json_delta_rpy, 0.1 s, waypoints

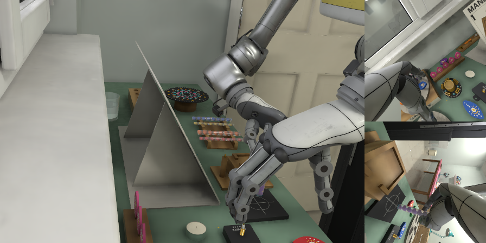R 337 211 116, 20 82 -54, -98 22 -4, 3, tips 16 36 134, 17 62 135, 7 49 68, -11 46 61. L 434 469 198, 0 0 -100, -100 0 0, 104, tips 9 10 133, 25 -112 135, 6 -113 135, -11 -113 131. Base. Camera 647 840 463, -18 -91 -38, -98 16 9

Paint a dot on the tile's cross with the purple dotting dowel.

{"right": {"position": {"x": 0.6, "y": 0.4, "z": 1.3}, "rotation": {"roll": 0.1, "pitch": -0.1, "yaw": -0.8}, "grip": 0.00, "thumb": {"thumb_x": -2.0, "thumb_y": 11.0, "thumb_z": -3.8}, "index": {"index_x": 2.0, "index_y": -9.1, "index_z": -3.6}, "middle": {"middle_x": -0.1, "middle_y": 0.0, "middle_z": 0.0}, "ring": {"ring_x": 0.0, "ring_y": 0.1, "ring_z": 0.0}}, "left": {"position": {"x": -0.1, "y": 0.1, "z": 0.1}, "rotation": {"roll": 0.0, "pitch": -0.1, "yaw": 0.0}}, "base": {"forward": 0.0, "left": 0.1, "turn_left": 0.0}}
